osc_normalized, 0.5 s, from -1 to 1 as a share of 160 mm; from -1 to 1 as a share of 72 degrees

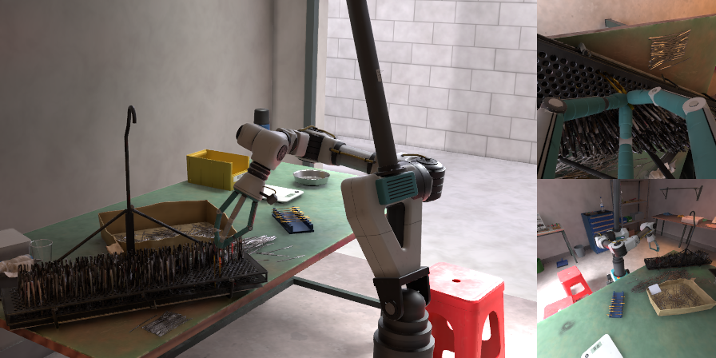R 367 343 160, 13 50 -86, 32 80 51, 0, tips 0 -4 199, 7 2 200, -8 3 200. Base. Camera -1056 1460 843, 71 -65 -27, -67 -74 1

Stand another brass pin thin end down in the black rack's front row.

[0.003, -0.003, -0.059, 0.000, 0.000, 0.000, 1.00, 0.000, 0.000, 0.000, 0.000, 0.000, 0.000, 0.000, 0.000, 0.000, 0.000, 0.000, 0.000]
